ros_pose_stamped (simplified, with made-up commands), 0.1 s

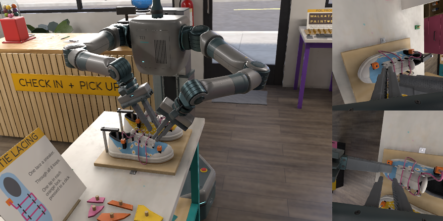R 626 223 975, -7 43 -90, 13 -89 -44, 26. L 654 249 947, -1 -60 -80, 12 -79 60, 5. Base. Camera 1606 741 1574, -82 -38 -43, -40 92 -6
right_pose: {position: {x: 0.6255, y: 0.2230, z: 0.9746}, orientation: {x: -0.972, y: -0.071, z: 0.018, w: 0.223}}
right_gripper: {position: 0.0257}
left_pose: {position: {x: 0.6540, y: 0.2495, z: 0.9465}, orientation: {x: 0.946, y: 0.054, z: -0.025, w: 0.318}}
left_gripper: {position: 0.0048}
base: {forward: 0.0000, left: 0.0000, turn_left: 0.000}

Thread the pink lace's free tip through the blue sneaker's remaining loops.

right_pose: {position: {x: 0.6253, y: 0.2246, z: 0.9709}, orientation: {x: -0.972, y: -0.071, z: 0.018, w: 0.225}}
left_pose: {position: {x: 0.6537, y: 0.2494, z: 0.9466}, orientation: {x: 0.946, y: 0.054, z: -0.025, w: 0.318}}
left_gripper: {position: 0.0000}
